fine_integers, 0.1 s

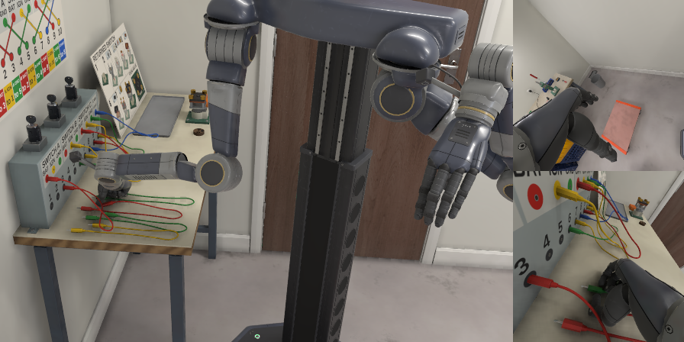R 223 -550 -3, 13 -33 -93, -92 -39 1, 10, tips 18 29 106, 18 65 107, 6 44 74, -10 40 66, -21 39 60. L 266 368 405, 0 0 -100, -100 0 0, 96, tips 15 12 123, 21 -106 124, 4 -106 125, -13 -107 122, -28 -104 102. Base. Camera 1074 550 885, -72 -48 -50, -58 81 5
22319,-55010,-327,24219,-15962,4406,978,1806,2937,10618,1789,6463,10740,595,4367,7421,-977,4006,6597,-2118,3904,5971,26581,36839,40494,22188,-22192,4,9600,1502,1200,12308,2111,-10567,12423,399,-10621,12530,-1255,-10690,12154,-2816,-10437,10222,0,0,0

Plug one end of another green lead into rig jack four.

22235,-54945,-777,24244,-15993,4493,387,1706,3437,10618,1789,5963,10740,681,4365,7418,-990,4050,6642,-2092,3895,5975,26583,36780,40534,22200,-22208,-1,9600,1502,1201,12308,2111,-10567,12423,399,-10621,12530,-1255,-10690,12154,-2816,-10437,10222,2,2,0
